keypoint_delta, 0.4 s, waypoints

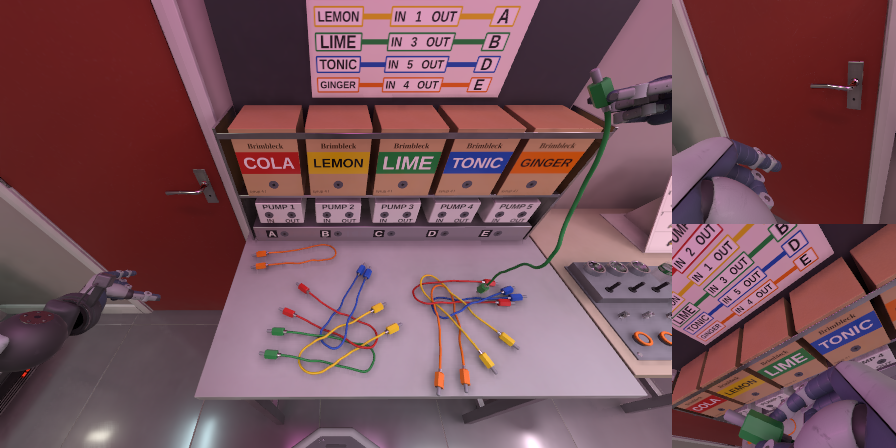R 334 104 323, -99 15 5, 13 54 83, 6, tips 11 27 104, 14 52 105, 5 38 52, -9 36 47. L -406 456 274, 37 77 53, 82 1 -58, 61, tips 13 11 103, 13 -89 104, 5 -37 63, -9 -34 56. Base. Head 0 45. Camera 648, 0 71 71, 100 0 0

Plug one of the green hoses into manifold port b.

R502500500500503505499497496t503515495i502484494m500500500 L501499500504501498497501503t500500500i500500500m500500500r500500500 B499539500
